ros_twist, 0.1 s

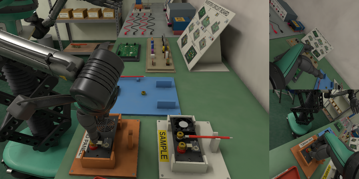R 280 -608 78, 0 -1 -100, -15 99 -1, 9, tips 15 30 125, 15 65 126, 6 44 74, -10 40 66, -21 39 59. L 448 10 268, 41 -88 -21, -88 -45 13, 96, tips 15 12 123, 21 -106 124, 4 -106 125, -13 -107 122, -28 -104 102. Camera 300 -926 399, 21 80 -56, 96 -27 -3

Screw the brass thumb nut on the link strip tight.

right_twist: {linear: {x: 0.000, y: 0.000, z: 0.000}, angular: {x: 0.00, y: 0.00, z: 0.00}}
right_gripper: {position: 0.009}
right_thumb: {thumb_x: 0.000, thumb_y: 0.000, thumb_z: 0.000}
right_index: {index_x: 0.000, index_y: 0.000, index_z: 0.000}
right_middle: {middle_x: 0.000, middle_y: 0.000, middle_z: 0.000}
right_ring: {ring_x: 0.000, ring_y: 0.000, ring_z: 0.000}
right_little: {little_x: 0.000, little_y: 0.000, little_z: 0.000}
left_twist: {linear: {x: 0.000, y: 0.000, z: 0.000}, angular: {x: 0.00, y: 0.00, z: 0.00}}
left_gripper: {position: 0.096}
left_thumb: {thumb_x: 0.000, thumb_y: 0.000, thumb_z: 0.000}
left_index: {index_x: 0.000, index_y: 0.000, index_z: 0.000}
left_middle: {middle_x: 0.000, middle_y: 0.000, middle_z: 0.000}
left_ring: {ring_x: 0.000, ring_y: 0.000, ring_z: 0.000}
left_little: {little_x: 0.000, little_y: 0.000, little_z: 0.000}
